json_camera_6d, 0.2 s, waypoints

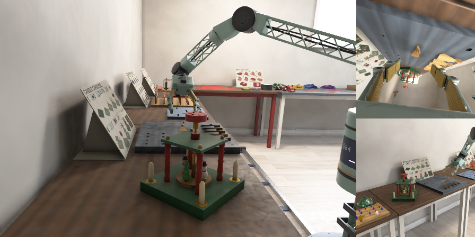R 29 -44 1363, 4 72 -69, 99 8 14, 112. Camera 381, 3 -97 -22
{"arm": {"position": [0.029, -0.044, 1.363], "rotation": [-0.157, 0.684, 0.712, 0.987, 0.079, 0.142], "gripper": 0.112}}

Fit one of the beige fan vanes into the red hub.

{"arm": {"position": [0.029, -0.036, 1.364], "rotation": [-0.141, 0.700, 0.700, 0.990, 0.093, 0.107], "gripper": 0.112}}
